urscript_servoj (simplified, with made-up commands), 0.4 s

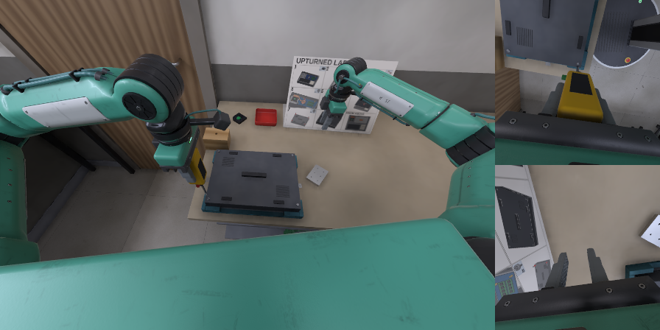R joints 72 56 -71 91 -100 94 -47, 626 -383 100, 1 0 -100, -99 17 -1, 31. L joints 91 35 -74 135 102 -101 2, 361 102 231, -1 -1 -100, -99 16 1, 42. Torso joints 602. Base. Camera 127 -8 573, 56 -6 -82, -10 -99 0
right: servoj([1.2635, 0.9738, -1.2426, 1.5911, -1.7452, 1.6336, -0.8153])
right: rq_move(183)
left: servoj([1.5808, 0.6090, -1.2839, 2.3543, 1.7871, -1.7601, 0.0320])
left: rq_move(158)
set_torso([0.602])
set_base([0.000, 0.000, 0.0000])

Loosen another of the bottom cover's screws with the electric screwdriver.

left: servoj([1.5689, 0.6157, -1.2909, 2.3643, 1.7679, -1.7527, 0.0355])
left: rq_move(182)
set_base([0.000, 0.000, 0.0005])
